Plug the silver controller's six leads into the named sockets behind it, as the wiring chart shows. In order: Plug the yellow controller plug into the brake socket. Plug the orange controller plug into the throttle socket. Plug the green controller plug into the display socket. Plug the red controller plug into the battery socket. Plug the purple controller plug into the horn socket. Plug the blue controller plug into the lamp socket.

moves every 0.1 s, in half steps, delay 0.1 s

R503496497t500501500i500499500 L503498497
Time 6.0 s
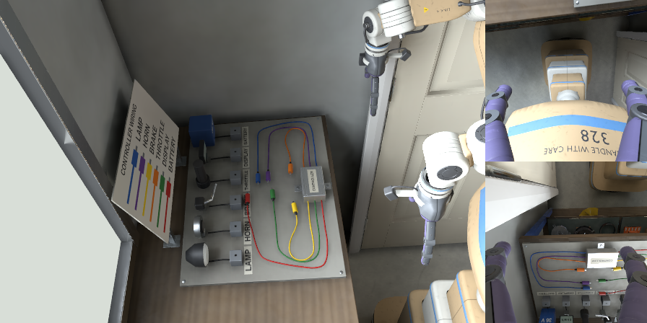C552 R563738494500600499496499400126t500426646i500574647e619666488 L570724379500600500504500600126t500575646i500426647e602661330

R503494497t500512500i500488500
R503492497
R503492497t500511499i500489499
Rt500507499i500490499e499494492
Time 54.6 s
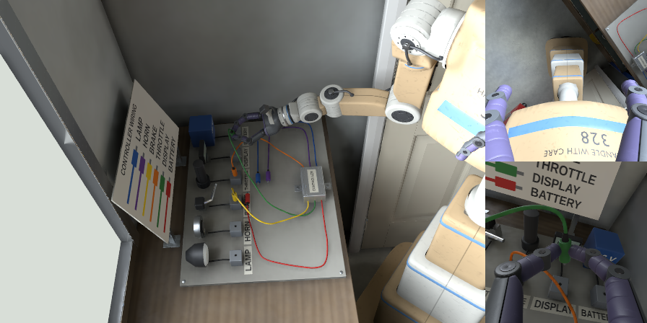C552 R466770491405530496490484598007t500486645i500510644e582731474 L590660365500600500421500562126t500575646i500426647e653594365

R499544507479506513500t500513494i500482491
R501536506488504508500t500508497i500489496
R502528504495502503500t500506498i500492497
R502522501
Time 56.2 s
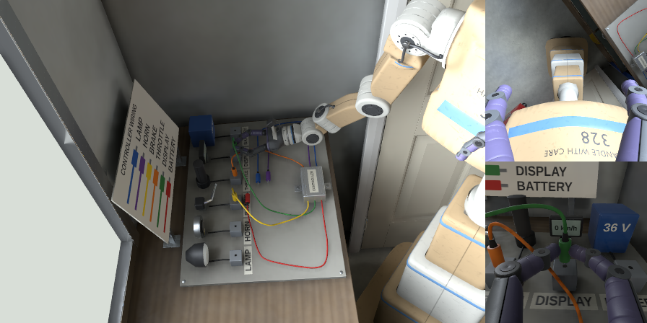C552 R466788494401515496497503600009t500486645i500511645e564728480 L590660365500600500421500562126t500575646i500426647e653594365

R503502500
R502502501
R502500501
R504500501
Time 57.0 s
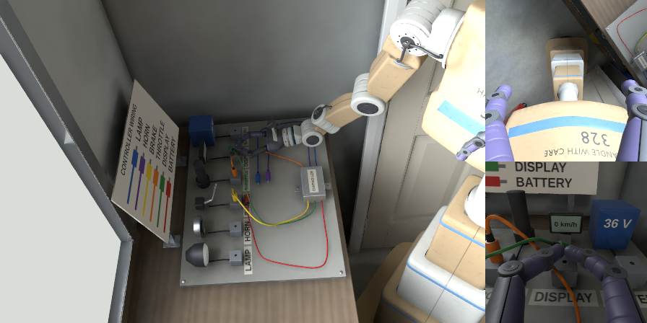C552 R466790494401515496497503600000t500491644i500505643e561727481 L590660365500600500421500562126t500575646i500426647e653594365

Rt500502501i500500502
Rt500504501i500497501
Rt500504499i500494498
Rt500511495i500484492
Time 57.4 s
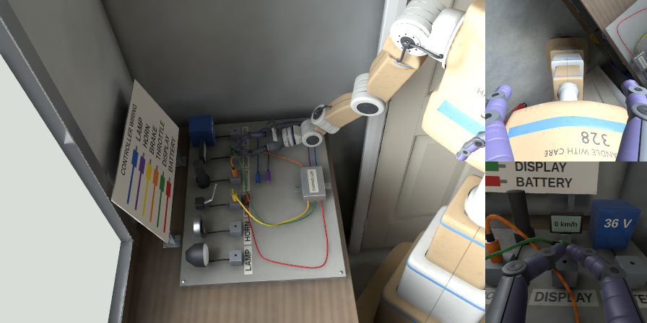C552 R466790494401515496497503600000t500492646i500507647e561727481 L590660365500600500421500562126t500575646i500426647e653594365

Ri500485493
Rt500504498i500495498
Rt500503499
Rt500502499
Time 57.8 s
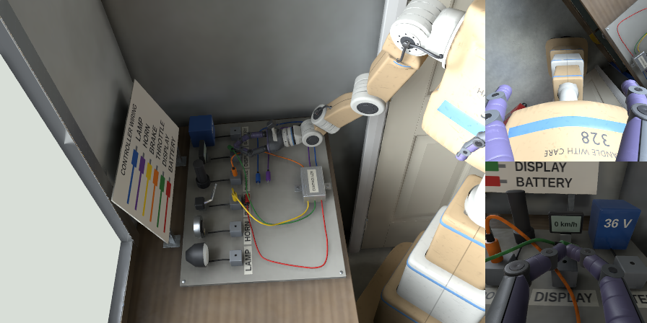C552 R466790494401515496497503600000t500494646i500506646e561727481 L590660365500600500421500562126t500575646i500426647e653594365

Ri500495498
hold
Rt500501499i500498499
R506494499t500493500i500507500
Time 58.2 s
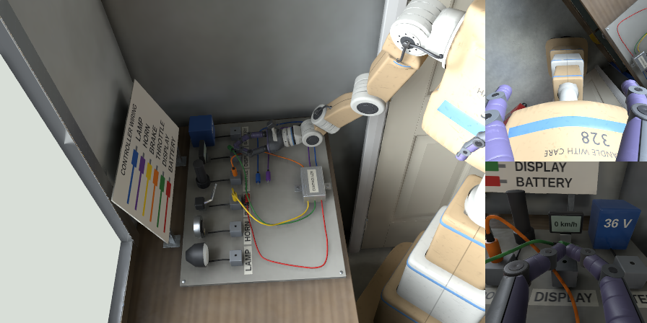C552 R466790494401515496497503600000t500493646i500506646e561727481 L590660365500600500421500562126t500575646i500426647e653594365

R508492499t500486500i500515500
R510492500t500485500i500516500
R513490500503500500500
R516486500508500496500t500496500
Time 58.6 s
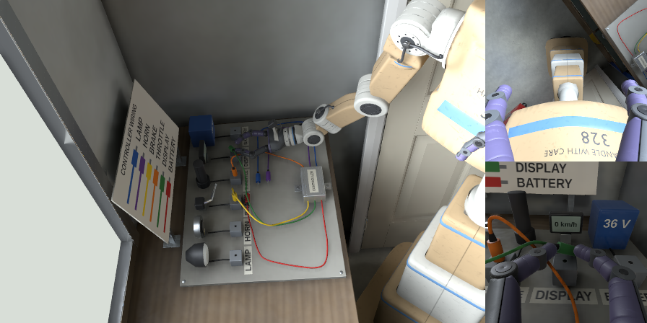C552 R467789494401515496497502600024t500479646i500519646e563728481 L590660365500600500421500562126t500575646i500426647e653594365

R518484500518502494500
R522482502527504489500
R522478502536504481500t500501500i500499500
R523474503546502476500i500499500
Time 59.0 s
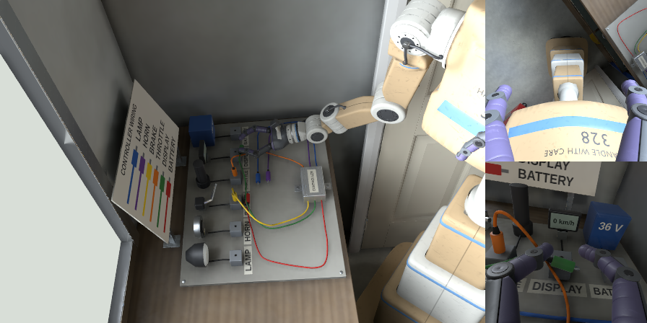C552 R470787494403523501498486599029t500477646i500523646e574730476 L590660365500600500421500562126t500575646i500426647e653594365

R522472502548502472500
R520472504545502470500
R516472506542500467500
R512472507541498466500
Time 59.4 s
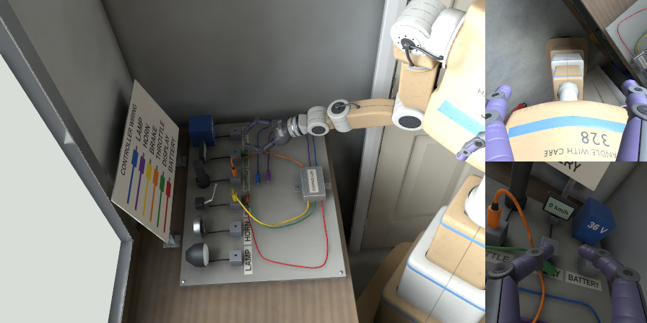C552 R475782496410541513492454589028t500478646i500522646e586731470 L590660365500600500421500562126t500575646i500426647e653594366

R509470508536498465500
R505468507531498466500
R501468506526496465500
R496468507524494465500
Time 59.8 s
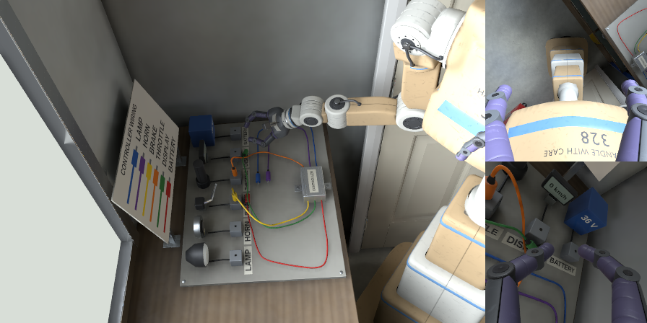C552 R476777497423559524475437573028t500478646i500522646e588731468 L590660365500600500421500562126t500575646i500426647e653594366

R495470509521492465500
R491470508518490466500
R488472505515488466500
R485472506512486466500
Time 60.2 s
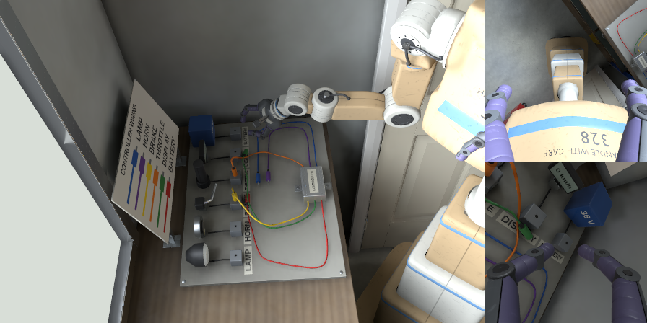C552 R475771499437572529454436561028t500478646i500522646e580731473 L590660365500600500421500562126t500575646i500426647e653594365

R482472506508484468500
R481474505505482468500
R480478502504480470500
R477482499501478470500
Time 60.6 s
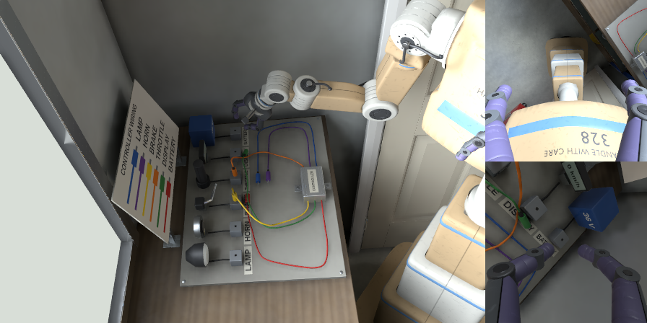C552 R470766500453584527432446549027t500478646i500522646e567730477 L590660365500600500421500562126t500575646i500426647e653594365

R477490497499474473500
R478500495497472475500
R482508493493468476500
R487514494492466478500
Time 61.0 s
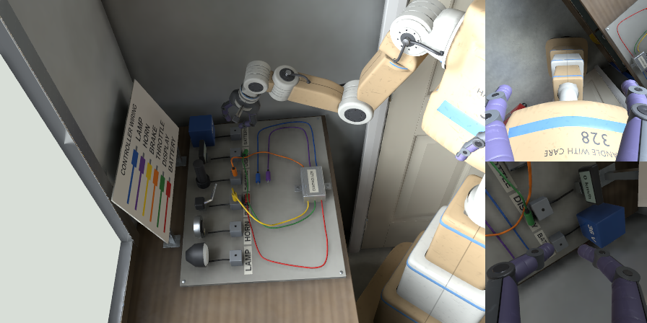C552 R465766499466592518414462534028t500478646i500522646e552727474 L590660365500600500421500562126t500575646i500426647e653594365

R489518494492462481500
R493520496493460484500
R495518496490456487500
R497514497488454490500
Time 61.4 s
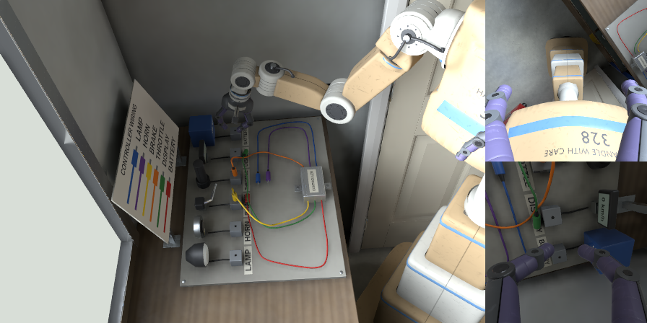C552 R463771497476597503403476508028t500478646i500522646e541722472 L590660365500600500421500562126t500575646i500426647e653594365

R498512499488458493500
R500510500488462495500
R500508500491468498500
R501504498494474501500
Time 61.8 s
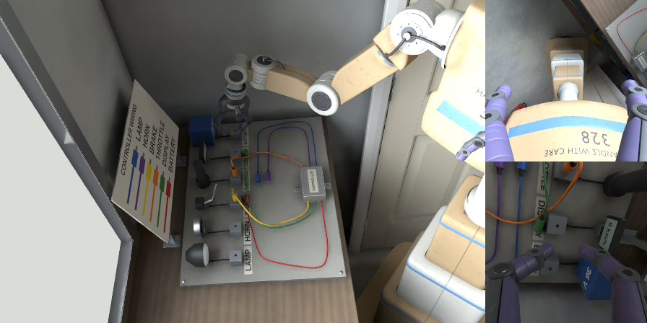C552 R462775496482598488404480480028t500478646i500522646e533717474 L590660365500600500421500562126t500575646i500426647e654594365

R503502500494480501500
R503500500497488500500
hold
hold
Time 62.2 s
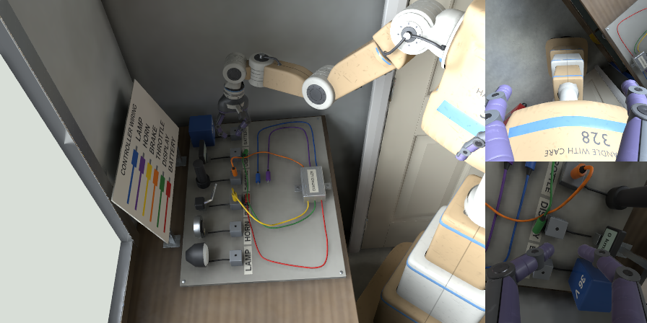C552 R462776496484597483407479469028t500478646i500522646e531714477 L590660365500600500421500562126t500575646i500426647e654594365

R504496501500502500500t500501500i500499500
R510498503501510498500t500503499i500496499
R519502508504518495500t500509497i500488496
R528510513507522495500t500503499i500496499
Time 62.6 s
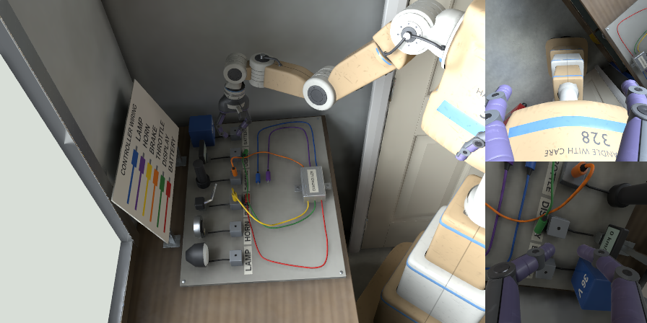C552 R463777497484598485406481473024t500480646i500520646e531715477 L590660365500600500421500562126t500575646i500426647e654594365

R534518515507522495500t500508497i500488496
R531528515507522495500t500496502i500505503
R525538513508522494500t500496502
R519544508508522494500i500508503
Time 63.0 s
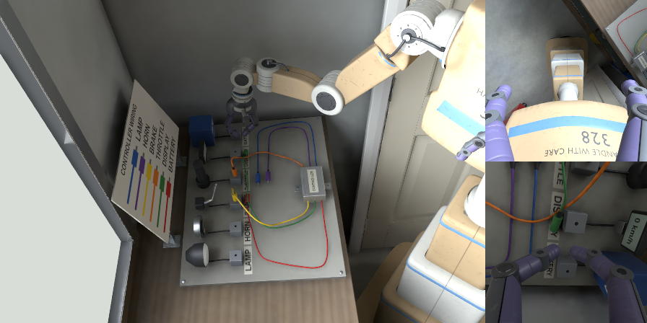C552 R469782500487599492402486488013t500484645i500513645e536719476 L590660365500600500421500562126t500575646i500426647e654594365

R515548504507522495500
R510546500507522495500
R507544498507520495500
R505536497504512498500
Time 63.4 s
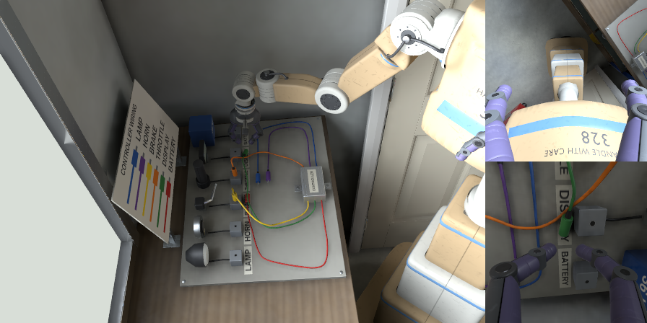C552 R471793501491600499401491504022t500480646i500519647e538719478 L590660365500600500421500562126t500575646i500426647e653594365

R504526498
R504516498
R504508498500502500500
R508502496493508499500
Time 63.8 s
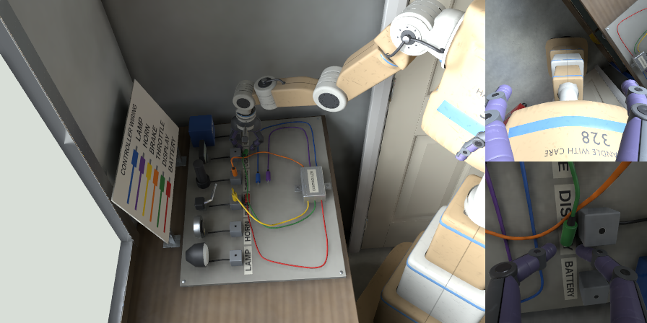C552 R471799501492600500401492507022t500480646i500519647e537718479 L590660365500600500421500562126t500575646i500426647e653594365

R514498493484514500500
R518496491482522500500
R519498490482528500500
R515498489484530500500
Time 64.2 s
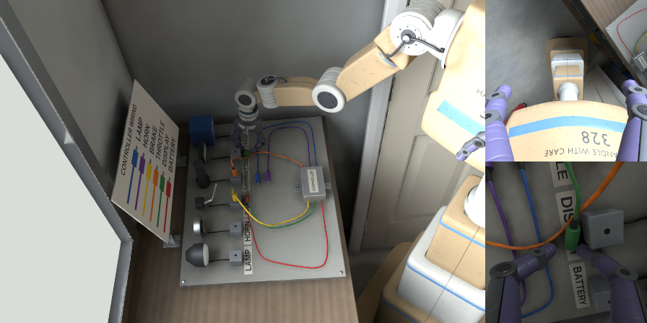C552 R473800499491599491402493521022t500480646i500519647e537718478 L590660365500600500421500562126t500575646i500426647e654594365

R513496487487532500500
R510496490491528498500
R508498494494522498500
R507498495496514499500
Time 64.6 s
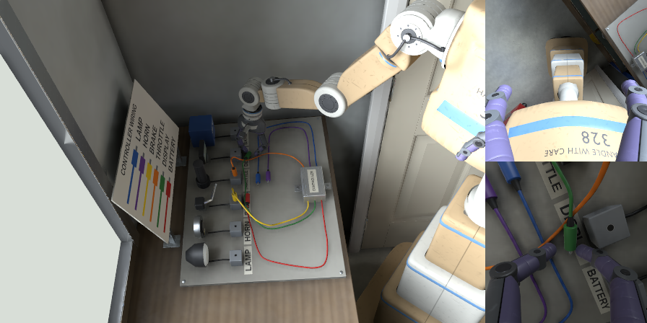C552 R475800497489598485409497542023t500480646i500519647e538720475 L590660365500600500421500562126t500575646i500426647e653594365

hold
hold
hold
R501496496500502500500
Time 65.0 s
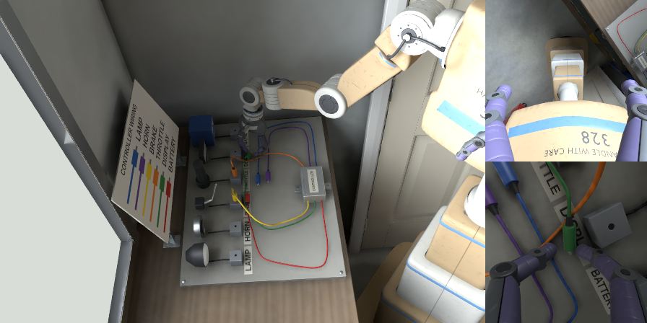C552 R475800496489598484411498546022t500481646i500519647e538720474 L590660365500600500421500562126t500575646i500426647e653594365

R501496493501504498500
R505496491501512498500
R512496489503520497500
R516496487504524495500
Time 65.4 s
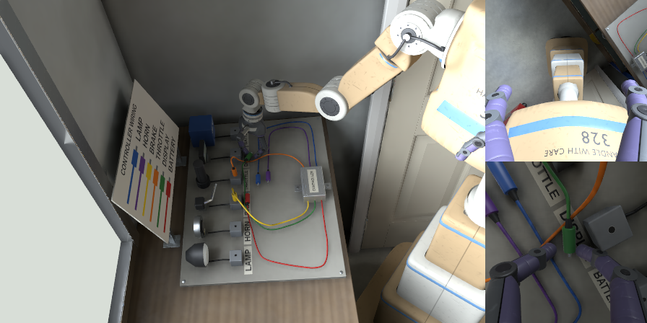C552 R475800495489598485414498552022t500481646i500519647e539721473 L590660365500600500421500562126t500575646i500426647e653594365

R514496486507526495500
R506496492506524492500
R498496496506520492500
R493496496506514492500
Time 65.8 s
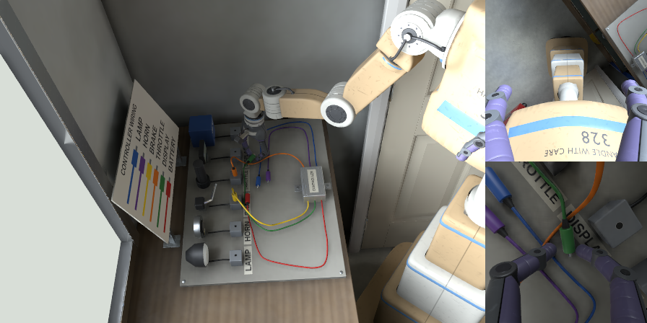C552 R477800493492599491425500566022t500481646i500519647e541723469 L590660365500600500421500562126t500575646i500426647e653594365

R492496494505510494500
R495496493505506497500
R498496493505502497500
hold
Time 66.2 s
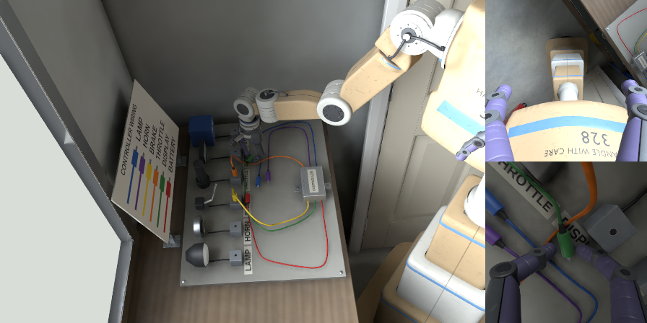C552 R475800491496600496430500571022t500481646i500519647e539721470 L589660365500600500421500562126t500575646i500426647e653594365

hold
hold
hold
hold
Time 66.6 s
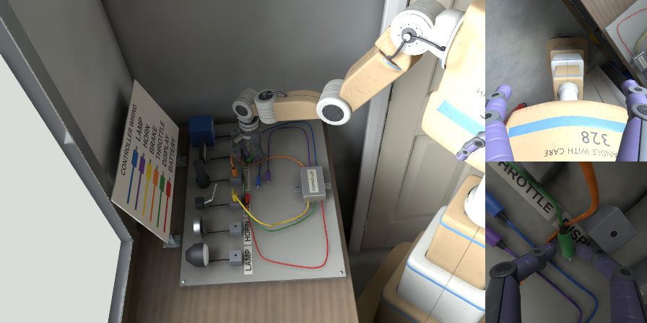C552 R475800491497600497430500571022t500481646i500519647e538721470 L590660365500600500421500562126t500575646i500426647e653594365

R500494500
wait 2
R501496498
hold
Rt500502500i500498500
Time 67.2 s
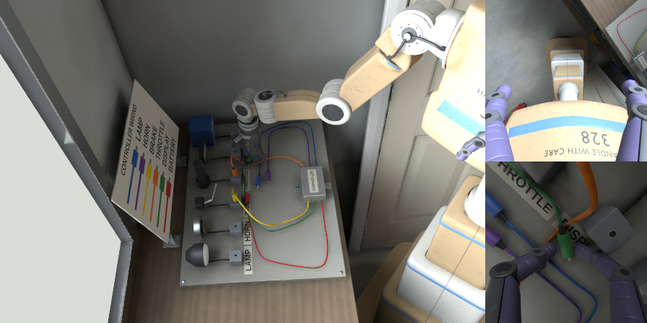C552 R475800491496600497430500571021t500481646i500518646e538721470 L590660365500600500421500562126t500575646i500426647e653594365

Rt500505500i500495500
hold
Rt500505500i500495500
Rt500502500i500495500
Rt500503499i500494498
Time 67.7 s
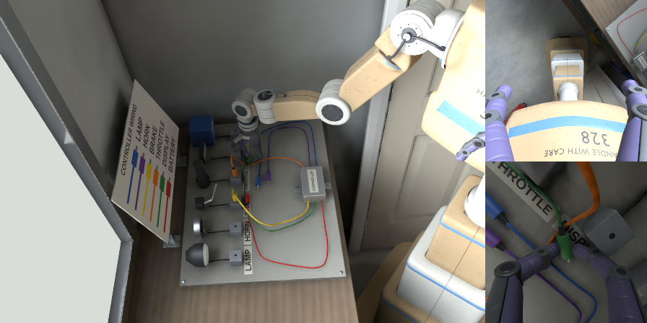C552 R475800491496600497430500571013t500485646i500515647e538721470 L589660365500600500421500562126t500575646i500426647e653594365

Rt500508496i500487494
Rt500513494i500481491
hold
Rt500513495
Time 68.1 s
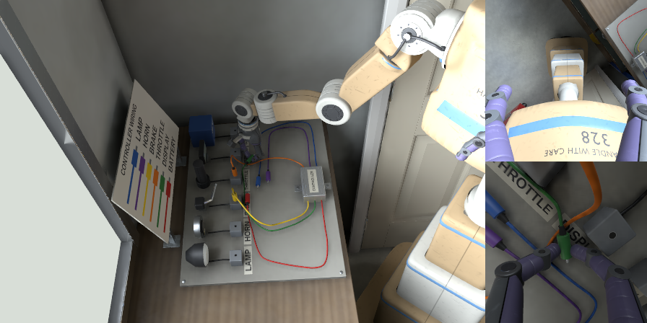C552 R475800491496600497430500571010t500486645i500512646e538721470 L590660365500600500421500562126t500575646i500426647e653594365

hold
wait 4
R503496503
R503496505
R504494511
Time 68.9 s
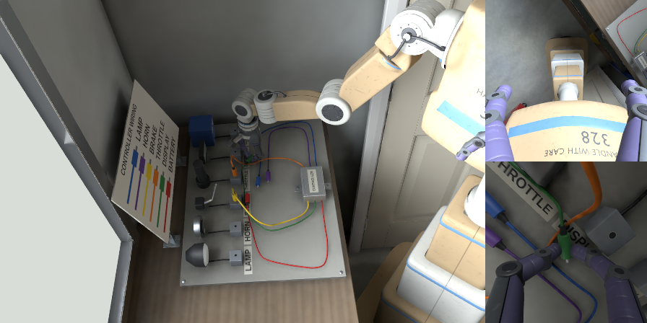C552 R475800491496600497430500571009t500487646i500512646e538721470 L590660365500600500421500562126t500575646i500426647e653594365

R504494517
R505496519
R505496525
R504496527
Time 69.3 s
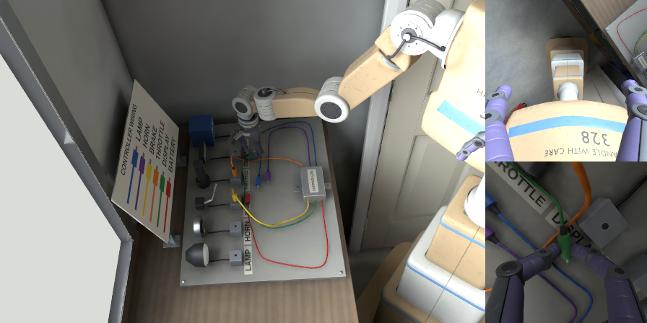C552 R475800494496600497430500571009t500487646i500512646e537720472 L590660365500600500421500562126t500575646i500426647e653594365

R505496525
R505496519
R504496514
R504496508
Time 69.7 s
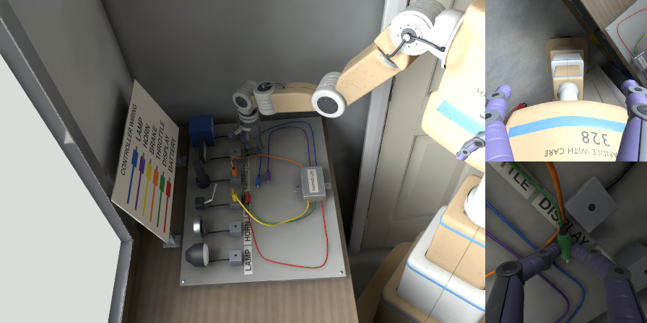C552 R475800500496600496430500571009t500487646i500512646e536718475 L590660365500600500421500562126t500575646i500426647e653594365

hold
hold
hold
hold
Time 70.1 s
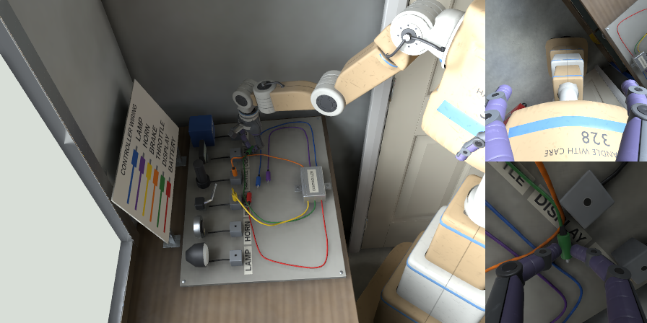C552 R475800501496600497430500571009t500487646i500512646e535718475 L590660365500600500421500562126t500575646i500426647e653594365

hold
R506496499
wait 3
Rt500508497i500489496
Rt500501499i500498499
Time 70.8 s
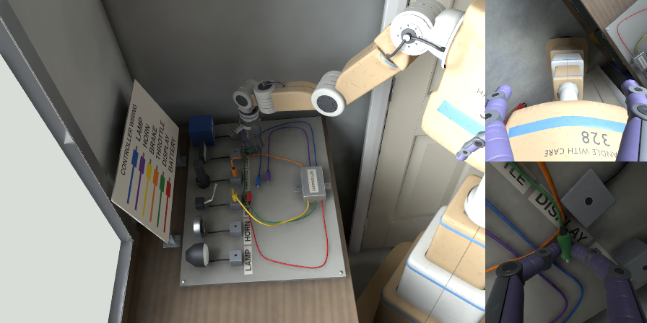C552 R475800501496600497430500571009t500487646i500512646e536718475 L590660365500600500421500562126t500575646i500426647e653594365

Rt500498500i500502500
Rt500496500i500504500
Rt500495500i500506500
Rt500494500i500506500
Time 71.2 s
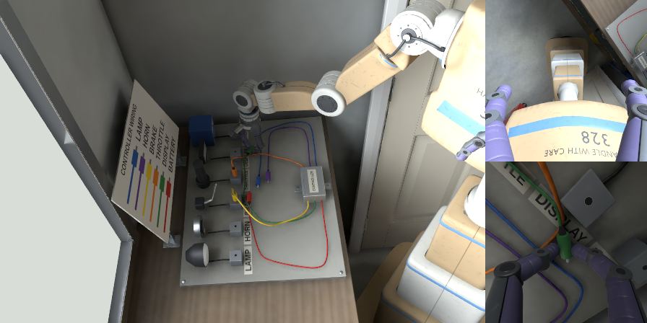C552 R475800501496600497430500571014t500484646i500514646e536718475 L590660365500600500421500562126t500575646i500426647e653594365

Rt500497500i500504500
hold
hold
hold
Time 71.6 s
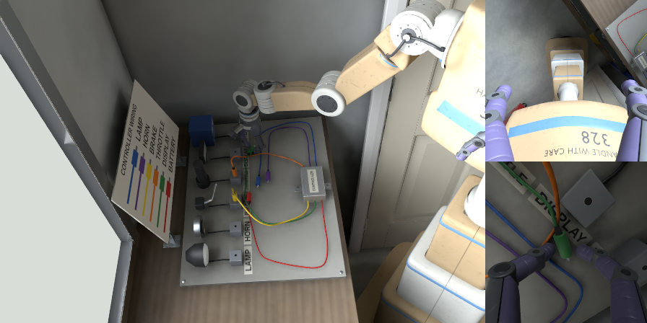C552 R475800501496600497430500571024t500479646i500520647e536718475 L590660365500600500421500562126t500575646i500426647e653594365

R503496500501498498500
R503496497507494495500
R499496494510490490500
R499496492513484487500
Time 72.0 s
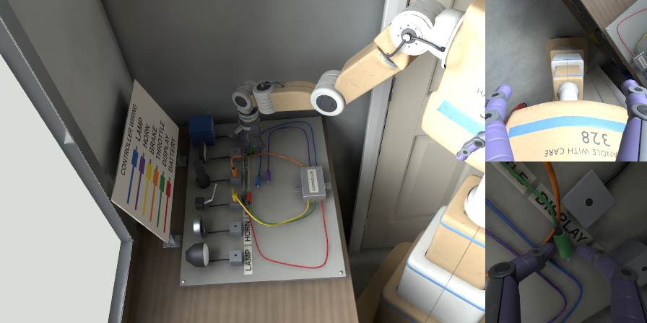C552 R475800500498600499428500570024t500479646i500520647e535718475 L590660365500600500421500562126t500575646i500426647e653594365

R499496492516482487500
R501496493517482486500
R502496494515486489500
R504498498
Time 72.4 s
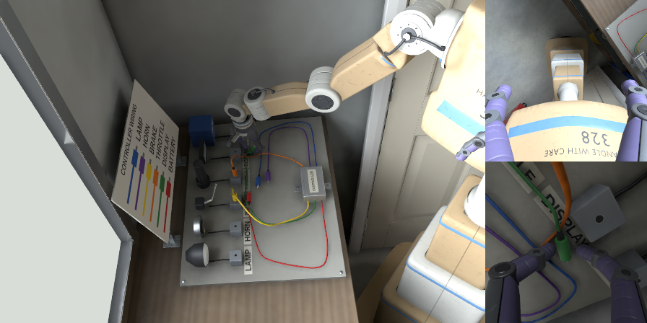C552 R475800499508599511420500560024t500480646i500520647e530714475 L590660365500600500421500562126t500575646i500426647e653594365

R503498500501498498500
Rt500499501
hold
hold
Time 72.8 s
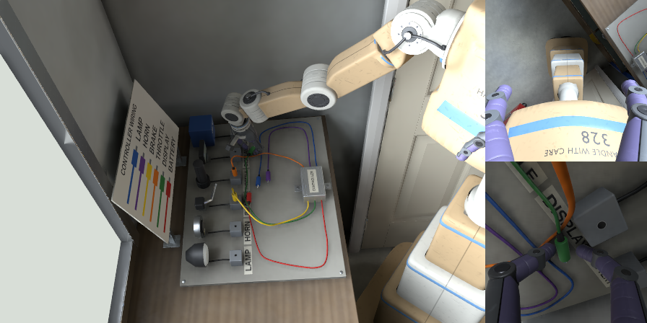C552 R474801499510598514418500557023t500480646i500519646e527711475 L590660365500600500421500562126t500575646i500426647e654594365

hold
R507498498500490500500
R507496495502478501500
R509494495502470501500
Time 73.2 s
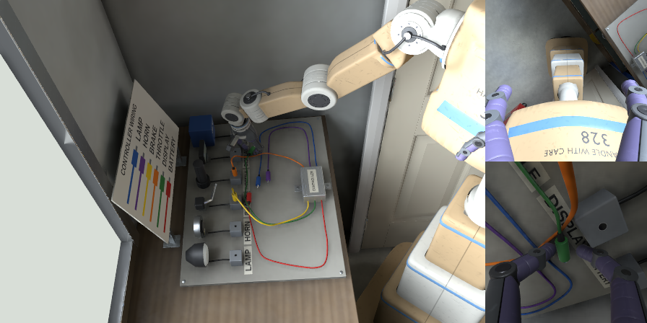C552 R474800499510598515415501553023t500480646i500520646e528712475 L589660365500600500421500562126t500575646i500426647e653594365

R509494495499470502500
R507498495499480502500
R505500497
R503500500
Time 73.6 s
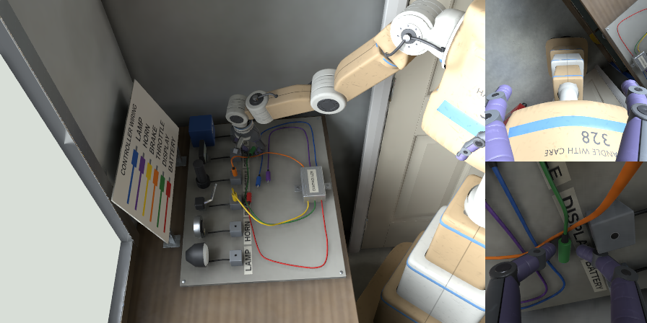C552 R475800498506598516407500537024t500480646i500520646e533717475 L590660365500600500421500562126t500575646i500426647e654594365

hold
hold
hold
R503498500t500505500i500496500
R504496498
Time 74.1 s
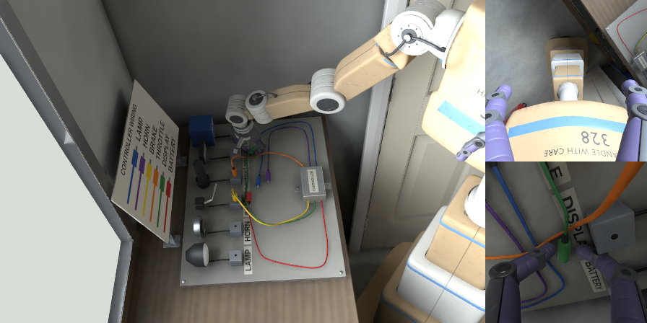C552 R475800498507598516407500537024t500479646i500520646e533716475 L590660365500600500421500562126t500575646i500426647e653594365

Rt500506500i500495500
R504498501t500506500i500495500
Rt500506500i500495500
R504502501t500506500i500495500
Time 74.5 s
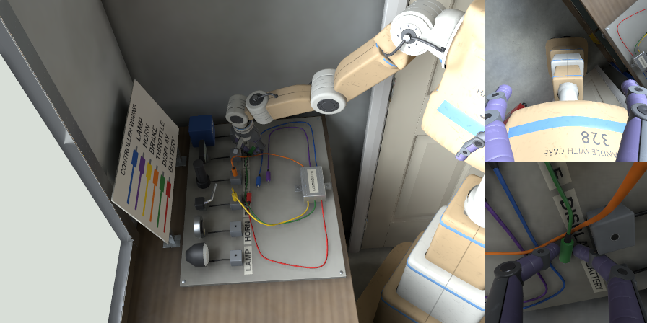C552 R475800498507598516407500537014t500485646i500515646e533717475 L590660365500600500421500562126t500575646i500426647e653594365

Rt500507497i500491496
R502502501t500513494i500481491
Rt500518490i500473486
Ri500475487
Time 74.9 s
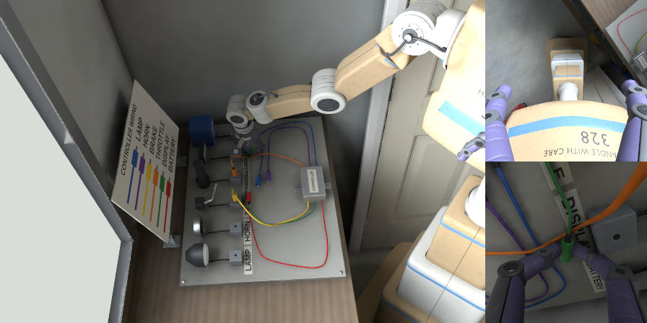C552 R475800498507598516407500537010t500487646i500513646e533716475 L590660365500600500421500562126t500575646i500426647e653594366

Rt500518491i500474487
hold
R504496501
R504474501
